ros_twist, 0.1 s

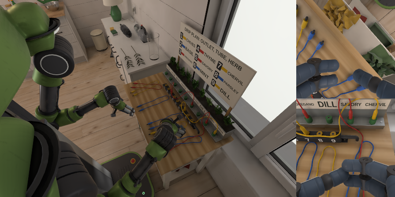R 491 -21 892, 67 8 -74, 14 -99 1, 0, tips 0 -5 127, 12 4 130, -12 3 130. L 270 223 843, 44 -21 -87, -53 73 -44, 18, tips 0 18 129, 12 -17 131, -12 -17 131. Base. Camera 242 -325 1608, 18 62 -77, 92 -38 -9

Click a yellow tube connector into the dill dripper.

right_twist: {linear: {x: -0.211, y: 0.072, z: -0.085}, angular: {x: 0.07, y: 1.09, z: -0.08}}
right_gripper: {position: 0.000}
right_thumb: {thumb_x: 0.000, thumb_y: 0.000, thumb_z: 0.000}
right_index: {index_x: 0.000, index_y: 0.009, index_z: 0.014}
right_middle: {middle_x: 0.000, middle_y: 0.011, middle_z: 0.006}
left_twist: {linear: {x: 0.000, y: 0.000, z: 0.000}, angular: {x: 0.00, y: 0.00, z: 0.00}}
left_gripper: {position: 0.019}
left_thumb: {thumb_x: 0.000, thumb_y: 0.000, thumb_z: 0.000}
left_index: {index_x: 0.000, index_y: 0.000, index_z: 0.000}
left_middle: {middle_x: 0.000, middle_y: 0.000, middle_z: 0.000}
cmd_vel: {linear: {x: 0.000, y: 0.000}, angular: {z: 0.00}}
